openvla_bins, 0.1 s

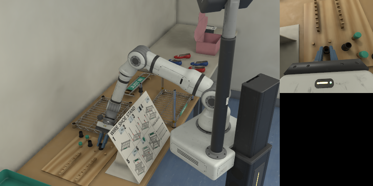R -212 286 1818, -30 95 -9, -86 -23 45, 20. Base. Camera 1196, -3 -86 -51

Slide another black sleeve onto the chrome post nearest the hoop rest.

128 119 123 128 128 128 36 128 128 128
